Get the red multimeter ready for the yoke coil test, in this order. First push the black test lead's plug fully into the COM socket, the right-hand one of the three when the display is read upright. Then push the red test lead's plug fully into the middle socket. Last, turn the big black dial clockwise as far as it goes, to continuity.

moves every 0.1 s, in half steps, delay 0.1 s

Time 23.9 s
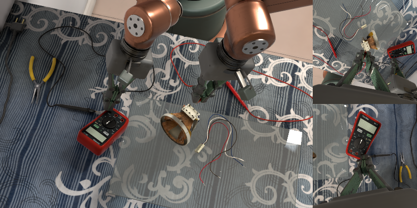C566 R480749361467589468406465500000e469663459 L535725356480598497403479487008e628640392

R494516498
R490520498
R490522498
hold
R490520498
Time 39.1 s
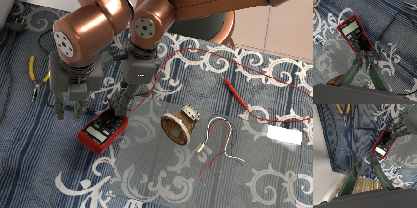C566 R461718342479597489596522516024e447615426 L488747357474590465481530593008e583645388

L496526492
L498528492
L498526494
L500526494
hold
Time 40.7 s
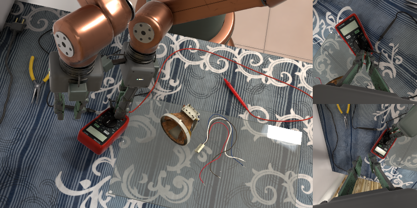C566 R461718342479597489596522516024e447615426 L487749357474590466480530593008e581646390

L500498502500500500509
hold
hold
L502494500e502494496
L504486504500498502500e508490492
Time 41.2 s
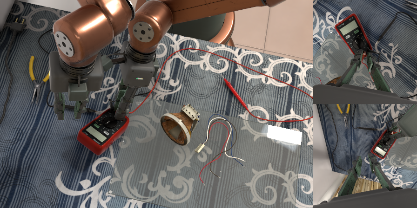C566 R461718342479597489596522516024e447615426 L487749357474590466481530593017e581646390

L502472502504484506500
L500460500510462514500
L490454488518434524500
L482456478526410534500
L478464474526406534500e496532530
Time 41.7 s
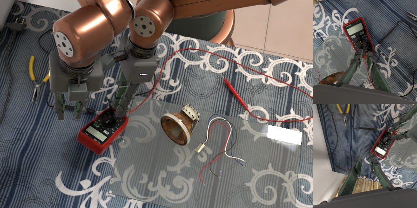C566 R461718342479597489596522516024e447615426 L487743357474590465463524590017e584645389

L482474476522422528500e490526524
L490484484514448518500e492516516
hold
L498496498502490504500
hold
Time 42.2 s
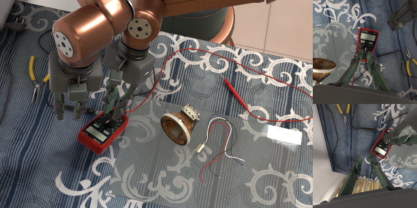C566 R461718342479597489596522516024e447615426 L484738352475591466421501561017e583650394

hold
hold
L498508498500498500500
L496514496500496502500
L492526492500494502500
L490532492500494502500
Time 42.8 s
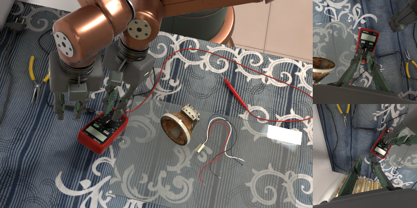C566 R461718342479597489596522516024e447615426 L484739352475590465419501559017e582651395

L490530492
L494522492
hold
L500504498
hold
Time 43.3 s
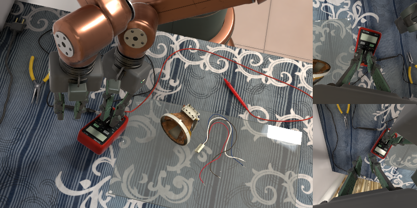C566 R461718342479597489596522516024e447615426 L482744350476590465418500557017e578652397

hold
L500502500500500500492
L500502500500500500492
L500502500500500500492
L500500500500500500491
hold
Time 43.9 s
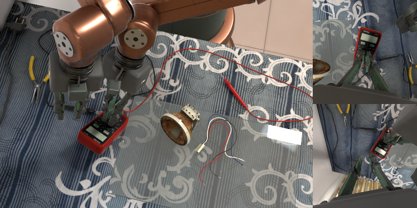C566 R461718342479597489596522516024e447615426 L482744350475590465418500557006e578653397

hold
hold
hold
L500502500
L500506498
L500508498496510496500
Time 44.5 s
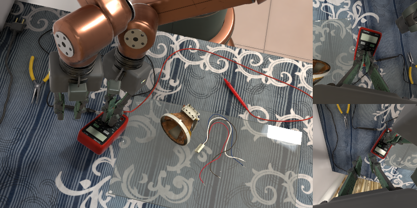C566 R461718342479597489596522516024e447615426 L482744350475590465418500557006e578653397

L500510498492528490500
L500512498484556478500
L500512498476584468500e491458460
L500512498471604458500
L500512498469616454500
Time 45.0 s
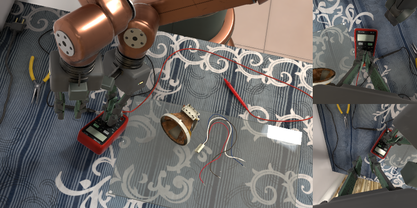C566 R461717342479597489596522516024e447615426 L482744350475590464436513576006e577649394

L498512498469618452500
L500512498469620452500
L498512498469618452500e458438465
L498512498469618452500e454436469
L498512498469618452500e446436475
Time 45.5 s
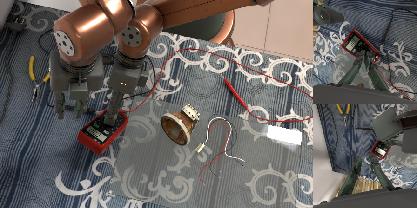C566 R461717342479597489596522516024e447615426 L482744350475590464520541589006e573637384

L498512498469620452500e444440481
L498512498467620452500e440442489
L498512498467620452500e444452495
L500512498471608456500e458468501
L500512498474590464500e476488504
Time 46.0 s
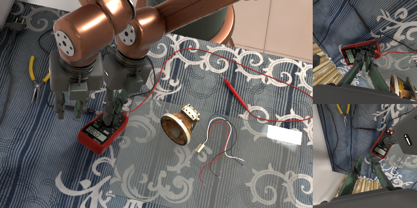C566 R461717342479597489596522516024e447615426 L482744350475590464589536528006e562623379

L500508498482562474500e492500504
L500502500490536486500
L500500502
hold
hold
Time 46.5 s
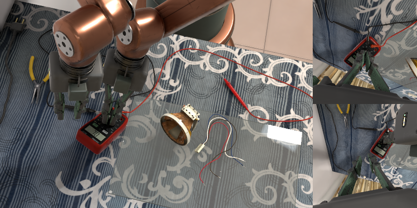C566 R461718342479597489596522516024e447615426 L482744350475590465597521484006e560620379

hold
L504500500500500498524
hold
hold
hold
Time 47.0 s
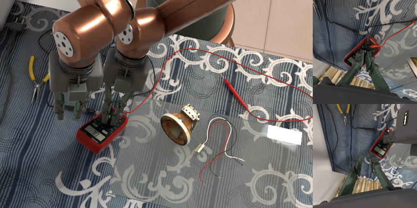C566 R461718342479597489596522516024e447615426 L482744350475590465596520483011e560620379

hold
hold
L498494502
L502484506
L508466514
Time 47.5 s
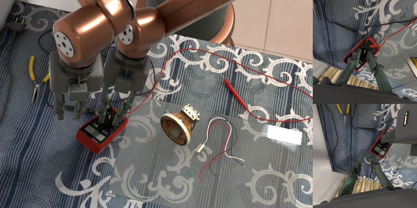C566 R461718342479597489596522516024e447615426 L482744350475590465597520483029e560620379

L516442522
L522420530
L526404538
L526408538
L522424530
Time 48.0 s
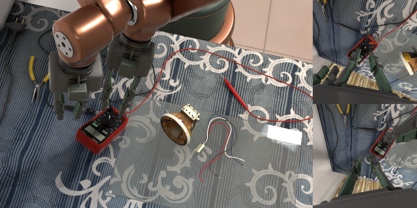C566 R461718342479597489596522516024e447615426 L485732355475590464596520483030e565610373

L514452518
L506476510
hold
hold
hold
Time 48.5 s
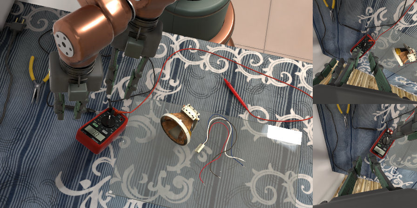C566 R461718342479597489596522516024e447615426 L488721359475590465597520483030e569601369

hold
hold
hold
hold
hold
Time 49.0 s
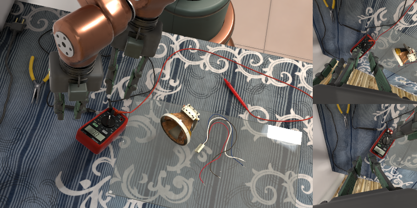C566 R461718342479597489596522516024e447615426 L488721359475590465597520483030e569601370

hold
hold
hold
hold
hold
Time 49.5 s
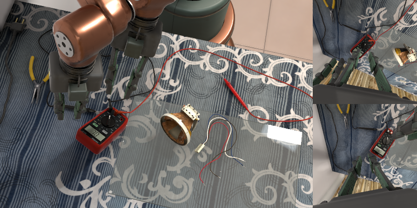C566 R461718342479597489596522516024e447615426 L488721359475590465597520483030e569601370

done
